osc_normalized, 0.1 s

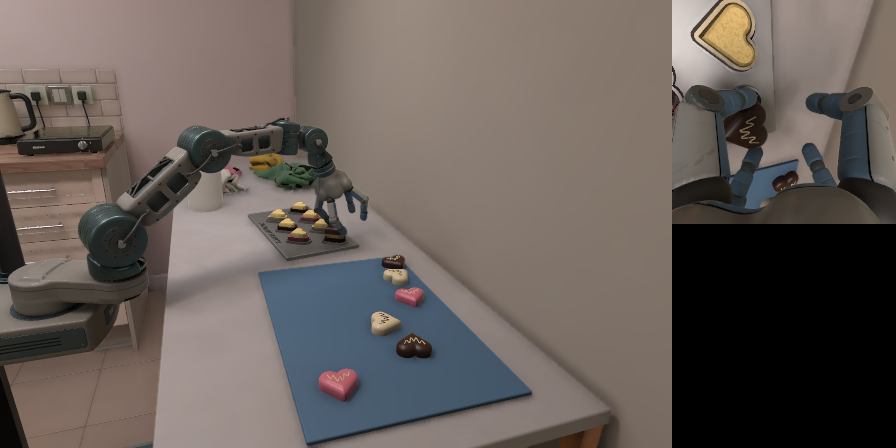R 799 130 79, 43 6 -90, 74 -60 31, 85, tips 0 -56 158, 48 0 157, 0 48 157, -55 0 157. Base. Camera 394 -1010 517, 29 89 -35, 95 -30 1

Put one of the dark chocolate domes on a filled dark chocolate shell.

[0.002, 0.009, -0.017, 0.000, 0.000, 0.000, 0.13, 0.000, 0.000, 0.000, -0.009, 0.000, 0.000, 0.000, -0.010, 0.000, 0.000, 0.000, 0.000, 0.000, 0.000, 0.000]
